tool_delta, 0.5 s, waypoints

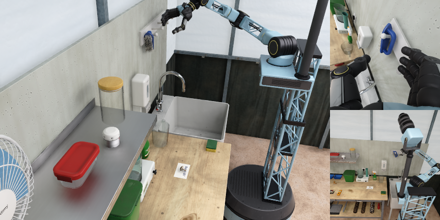R 40 546 1980, -73 56 -39, -66 -44 61, 81, tips 0 -52 176, 30 51 178, 0 51 178, -30 52 178. Camera 1238, 1 51 86, 100 -2 0

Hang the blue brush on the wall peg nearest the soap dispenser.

R500487460501500500501t500500500i500499500m500500500r500499500
